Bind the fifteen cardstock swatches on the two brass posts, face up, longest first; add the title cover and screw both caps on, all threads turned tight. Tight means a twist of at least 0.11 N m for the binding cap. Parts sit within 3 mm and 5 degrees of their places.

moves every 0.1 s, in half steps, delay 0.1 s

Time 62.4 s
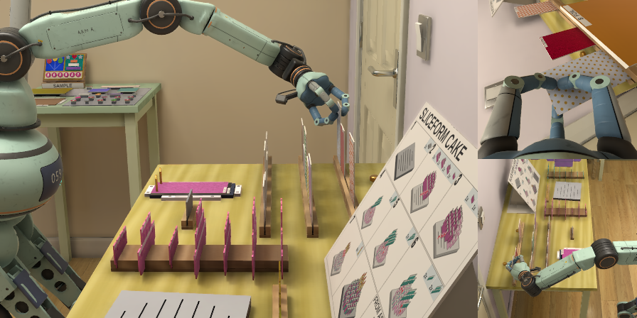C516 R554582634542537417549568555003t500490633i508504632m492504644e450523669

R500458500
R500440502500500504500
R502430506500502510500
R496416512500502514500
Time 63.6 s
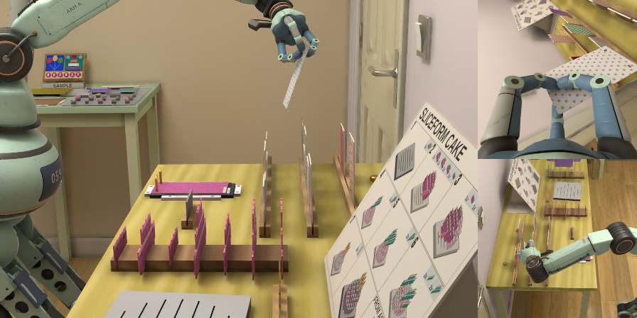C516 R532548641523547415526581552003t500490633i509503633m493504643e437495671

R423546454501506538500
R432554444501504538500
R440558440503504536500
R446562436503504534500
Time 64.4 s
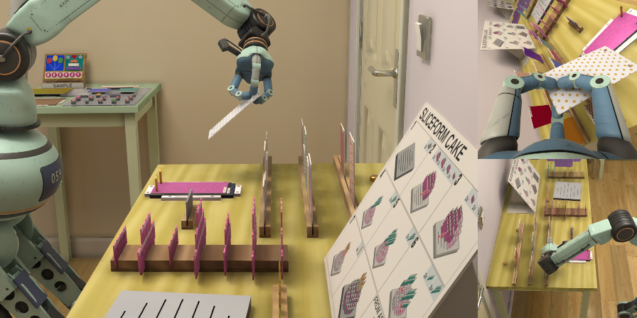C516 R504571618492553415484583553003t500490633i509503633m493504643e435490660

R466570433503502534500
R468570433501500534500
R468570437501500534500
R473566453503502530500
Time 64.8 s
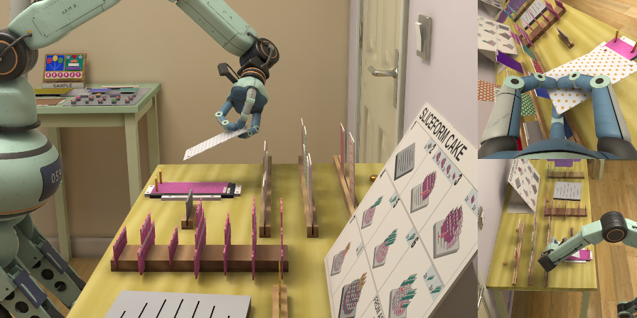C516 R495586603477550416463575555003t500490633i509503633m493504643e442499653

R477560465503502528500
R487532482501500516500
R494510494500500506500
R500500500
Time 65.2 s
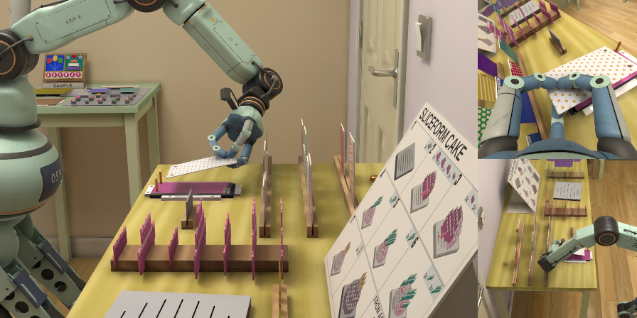C516 R490597595467546417450566556003t500490633i509503633m493504643e446509649

hold
R498500500
R482496501496502502500
R466492501494502502500
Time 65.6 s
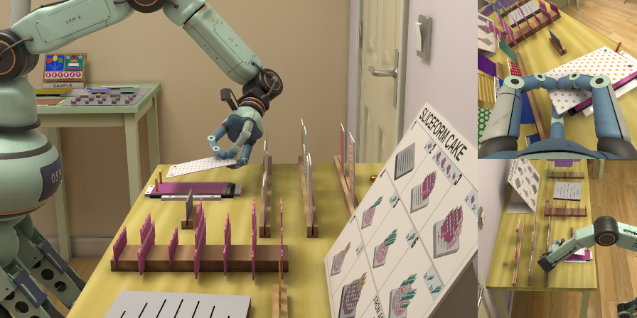C516 R490597594467546417450566556003t500490633i509503633m493504643e446509649

R462494503494502502500
R466498503494502502500
R480502503
hold
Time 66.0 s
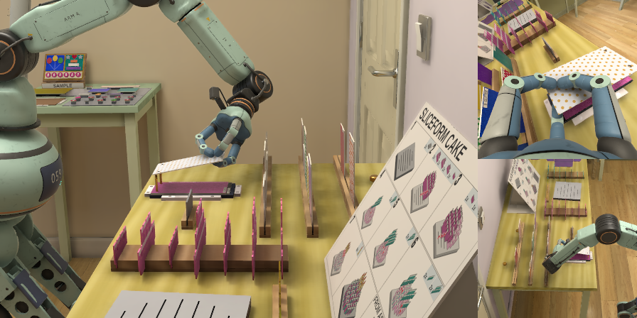C516 R483596595465541416450568554003t500490633i509503633m493504643e445506649

R498500500500502500500
hold
hold
R502504500
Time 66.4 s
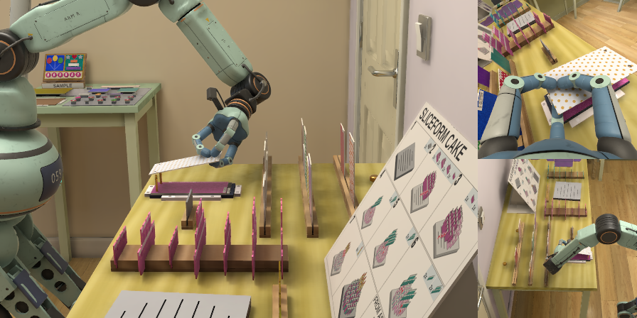C516 R482596595465541416450568554003t500490633i509503633m493504643e445506649

R502510502
R500514502
R500518502
R500526500
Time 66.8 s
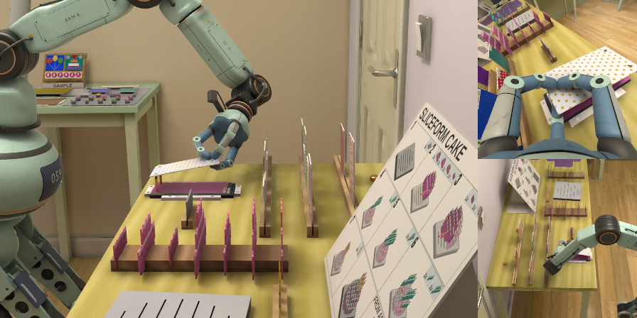C516 R482598595464541416450568554003t500490633i509503633m493504643e445507649

R502532500
R500522498
hold
R500500500
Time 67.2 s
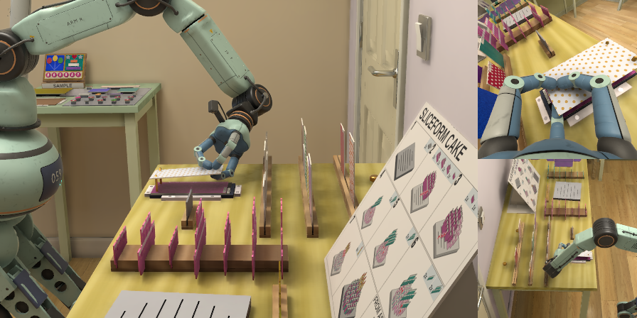C516 R482603595464541416450568554002t500490633i509503632m493504643e447512649

hold
Rm496502500
hold
Rm496502500
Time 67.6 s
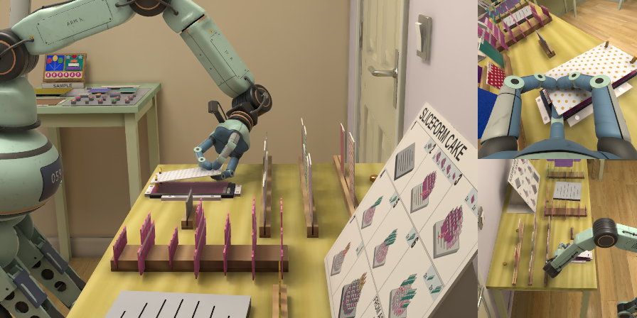C516 R482604595464541416450568554003t500490633i509503632m492504643e447512649

Rm496502499
Rm495503500
Rm496502502
Rm499501502
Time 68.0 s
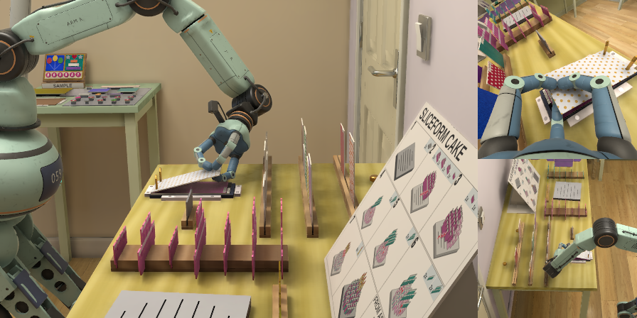C516 R482604595464541416450568554006t500491633i508504632m487507643e447511649

hold
Rm501500502
Rm500500502
hold
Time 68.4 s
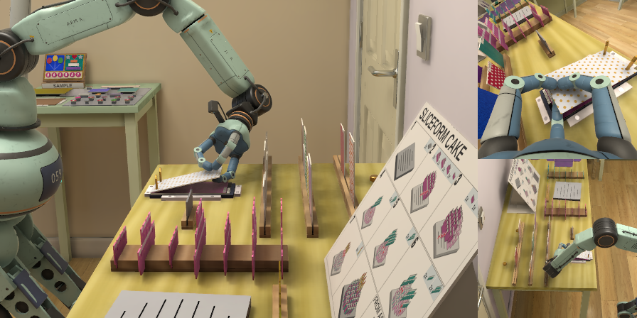C516 R482603595464541416450568554008t500491633i508504632m485508646e447511649

hold
R510500500
R520500499
R526500499
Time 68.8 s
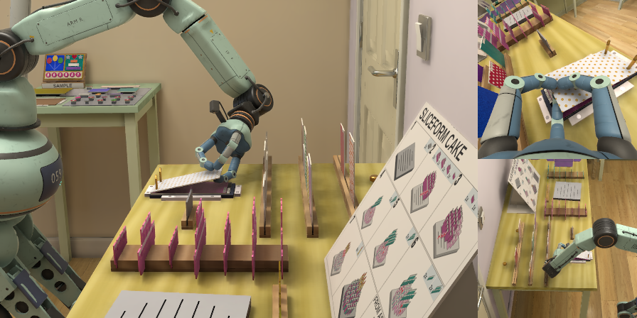C516 R484603595464541416450568554008t500491633i508504632m485508647e447512649

R528498497
R524490497500500496500
R518480497502500490500
R510460498501498482500
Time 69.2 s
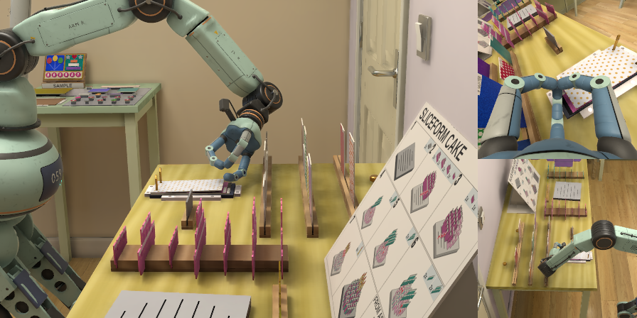C516 R489602595465542416452569554008t500491633i508504632m485508647e448515649

R506442498503498476500
R510434494505498470500
R518430489505498466500
R525436483505496466500
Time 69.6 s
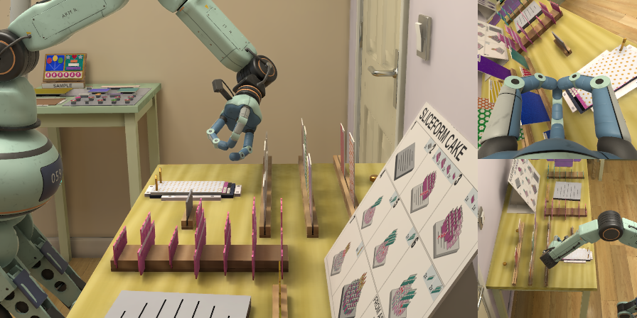C516 R492590594476550417465575556008t500491633i508504632m485508647e443502649

R535444477505496466500
R547452471505496464500
R559460466507496464500
R567468462505498464500
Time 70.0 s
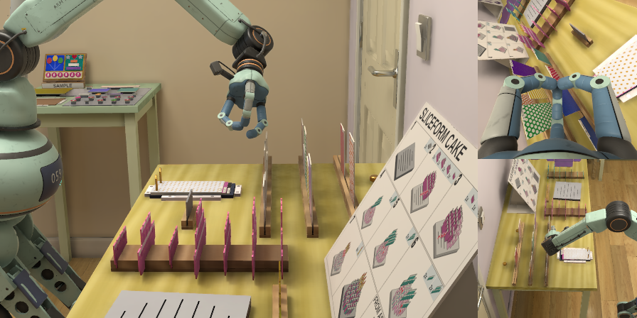C516 R501578588492558419484580559008t500491633i508504632m485508647e436491646

R573472458505498464500
R579478458505498464500
R583480455503498464500
R583484455503498464500
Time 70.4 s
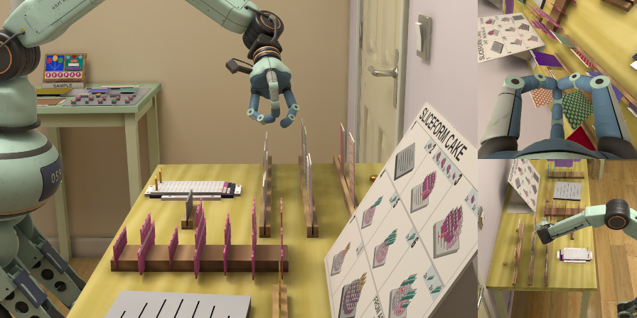C516 R518573579509561422506578562008t500491633i508504632m485508647e436492642

R581488455503500462500
R579492458503500462500
R577496460503500464500
R569500464503500464500
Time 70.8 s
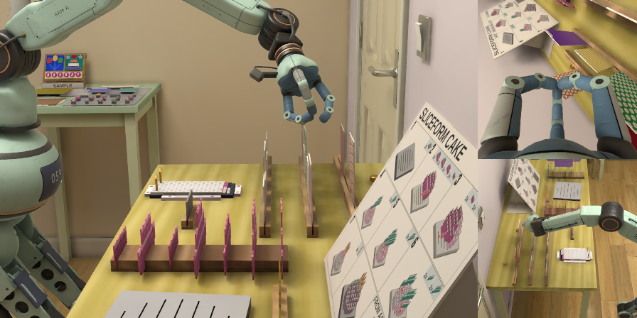C516 R536570570525559423527572564008t500491633i508504632m485508647e440500637

R561508468503500462500
R547522477503500462500
R533534483503500466500
R518526491501500478500
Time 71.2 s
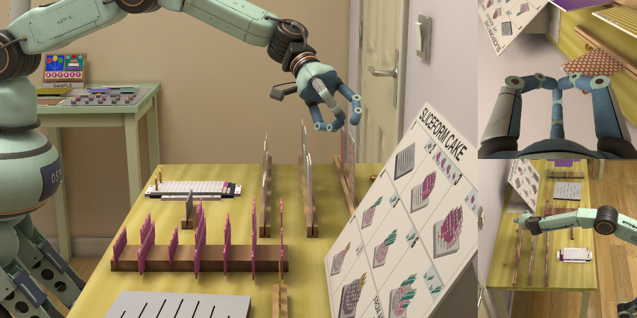C516 R548572564540552424546560565008t500491633i508504632m485508647e444509633

hold
hold
hold
R500514500
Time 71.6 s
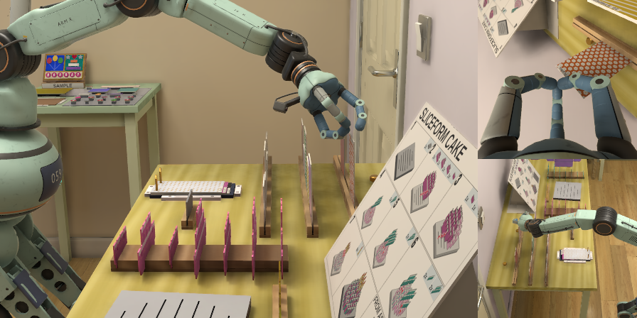C516 R550575563543550425550557566008t500491633i508504632m485508647e444511632

R500528498
R502534500
R502530500
R504528500
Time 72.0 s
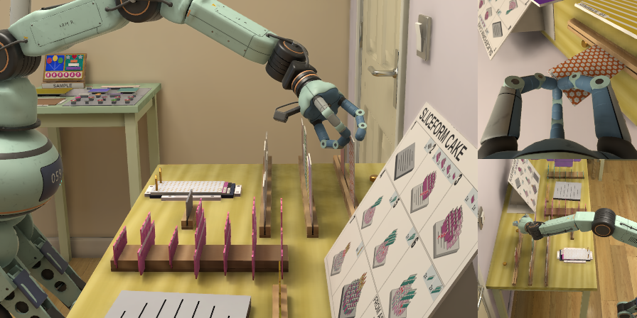C516 R550580563543550425550557566008t500491633i508504632m485508647e445514631

R504524500
R504514500
hold
hold
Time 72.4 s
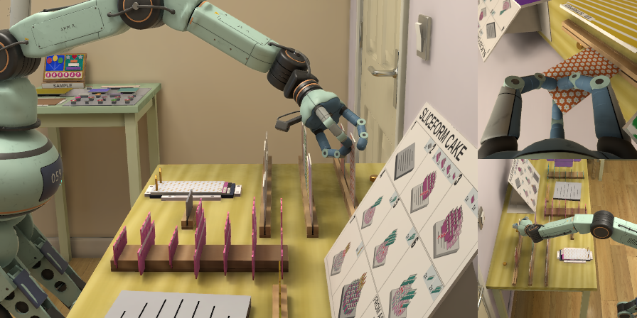C516 R551584563543550425550557566008t500491633i508504632m485508647e447517631

hold
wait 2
Rm509495496
hold
Rm508495496
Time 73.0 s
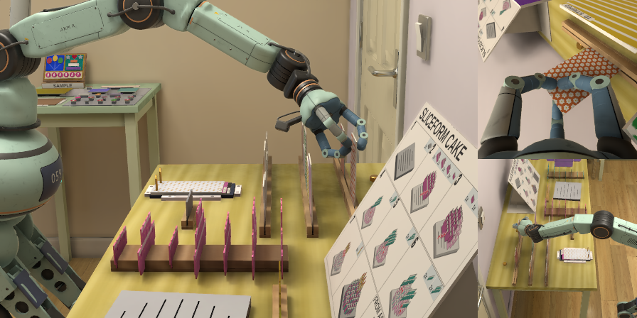C516 R551584563543550425549557566006t500491633i508504632m487507646e447518631

Rm508496496
Rm509495495
hold
Rm508496495
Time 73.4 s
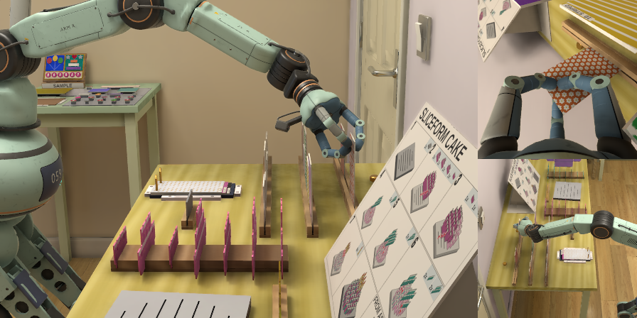C516 R551584563543550425550557566003t500491633i508504632m492504644e447518631

hold
hold
R500478500m507496495
R500454500500500502500
R500434500500500508500
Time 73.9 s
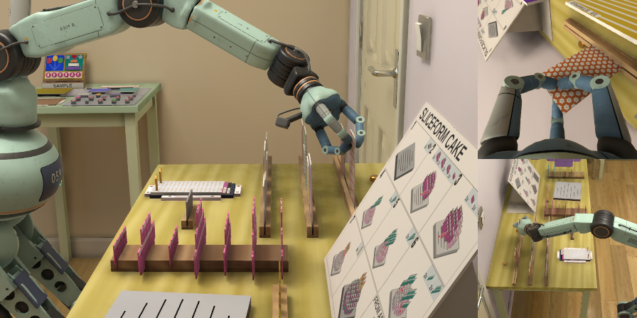C516 R551581563543550425549557566002t500490633i508504632m492504644e446517631

R500422498500502514500
R490408498503504518500
R474400501503504522500
R454404501503504524500
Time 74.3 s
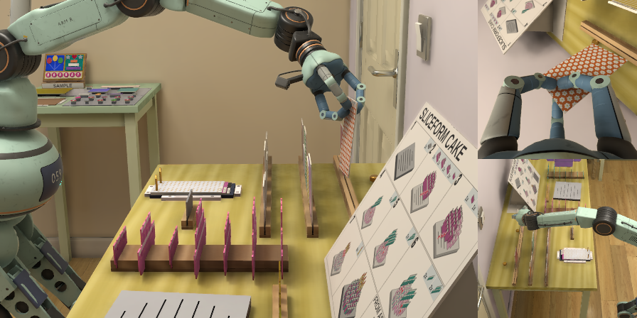C516 R549563563536555424544562565003t500490633i509503633m493504643e444511632

R436414504503506526500
R418434511503506528500
R406454517503506532500
R401478525503506534500
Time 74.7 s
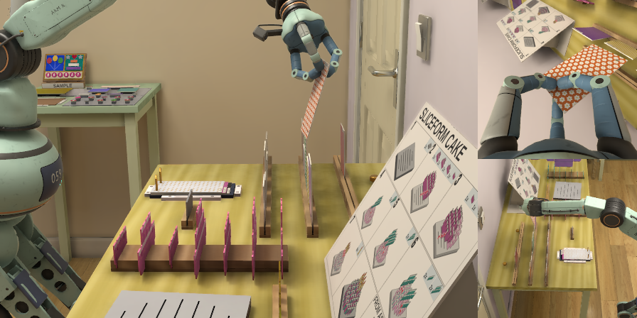C516 R534546564522562425533568565003t500490633i509503633m493504643e438497634

R401504531501506536500
R409528537501506538500
R417548543501506540500
R427566546501504540500
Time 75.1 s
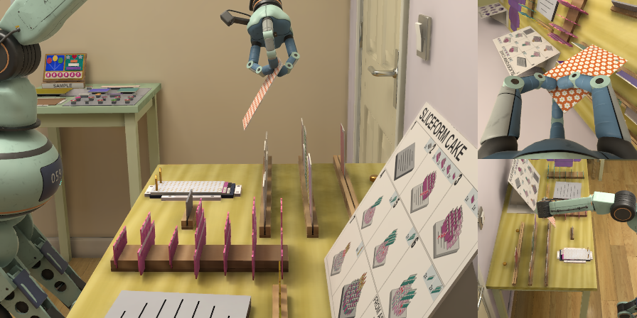C516 R513548571502566425516574565003t500490633i509503633m493504643e430484638

R437578548499504540500
R445586548499502540500
R453592547501502540500
R461592545501502538500
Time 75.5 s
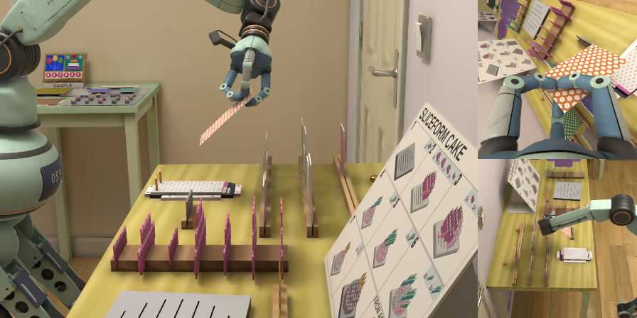C516 R499565582482563424495576565003t500490633i509503633m493504643e432486642

R465598545499502538500
R473596543499502538500
R477592537499502538500
R483586529501502538500
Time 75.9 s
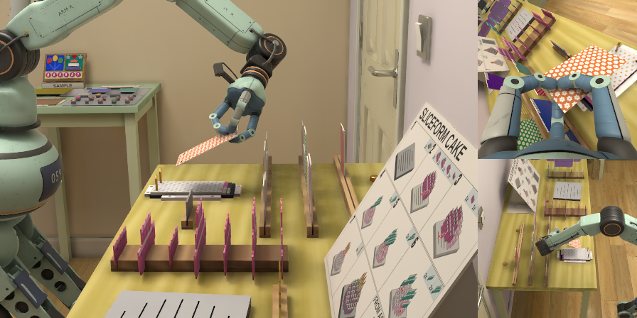C516 R491585591464555424474572564003t500490633i509503633m493504643e441499645

R487574520501502536500
R494542510501500520500
hold
R498500500500500500500
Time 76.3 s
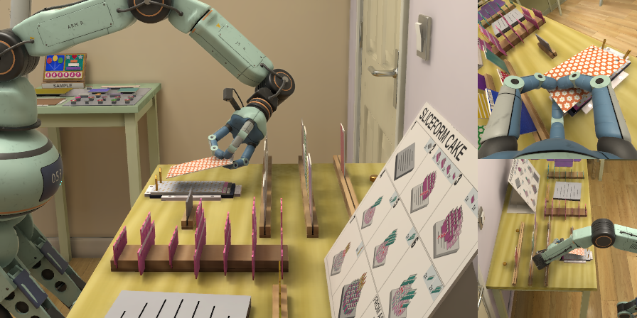C516 R489598595453546425461565565003t500490633i509503633m493504643e448515647

hold
R498500500
R490496500498500500500
R478490501
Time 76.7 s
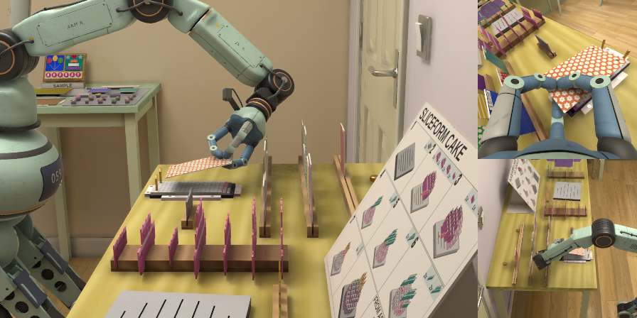C516 R488597595453546425461566565003t500490633i509503633m493504643e448515647

R472490501496502498500
R472492501
R474498503496502500500
R476498503496502500500
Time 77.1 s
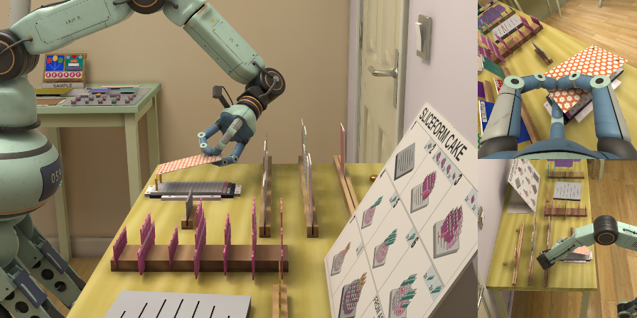C516 R482595595453544424462567563003t500490633i509503633m493504643e446510647

R484500501
hold
hold
hold
R502504502
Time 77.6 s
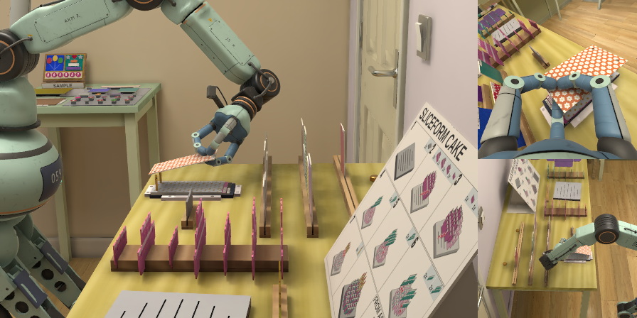C516 R479595595452543423462568562003t500490633i509503633m493504643e446508647

R502508502
R502510502
R502512500
R500518500
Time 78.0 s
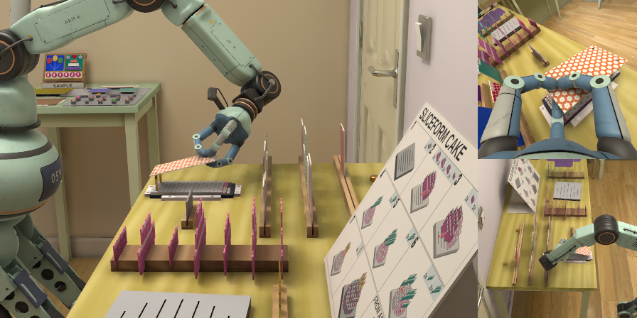C516 R480597596452543424462568562003t500490633i509503633m493504643e446509647

R500524500
R502526500
R502528500
R500518500
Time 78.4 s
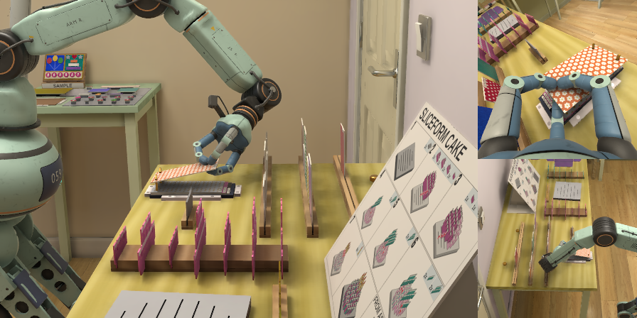C516 R480602596452543424462568562003t500490633i509503633m493504643e448513647

hold
hold
Rm496502500
hold
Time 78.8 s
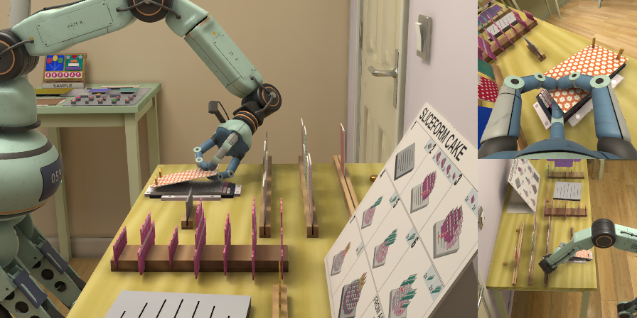C516 R480604596452543424462568562003t500490633i509503633m493504643e448515647

Rm496502500
Rm496502500
Rm495503501
Rm496502502
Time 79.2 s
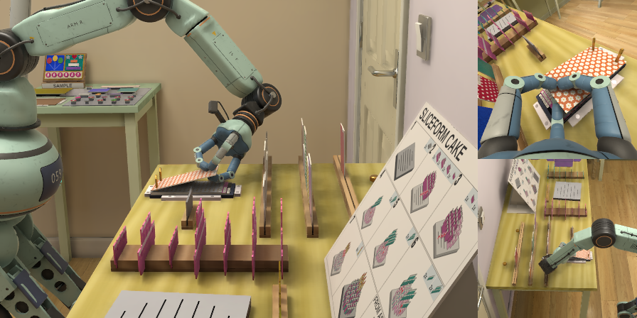C516 R480604596452543424462568562005t500491633i508504633m488507643e448515647

Rm498501502
Rm500500502
hold
hold
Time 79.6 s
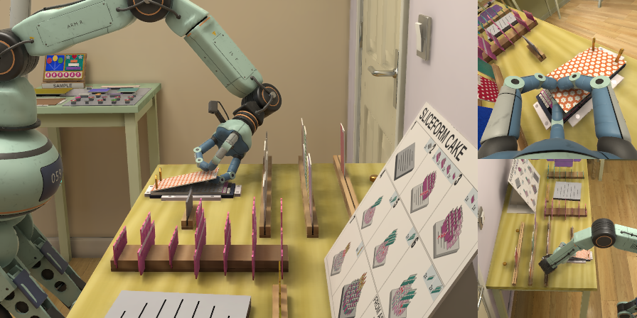C516 R480604596452543424462568562008t500491633i508504633m485509646e448515647

R512500500
R522500497
R528500497
R530496497500500498500
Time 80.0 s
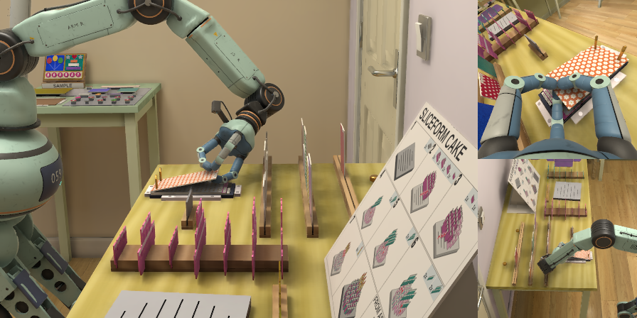C516 R482604595452543424462568562008t500491633i508504633m485508646e449517647

R522486499500498492500
R514472500500498486500
R506452498499496476500
R504440494499494468500
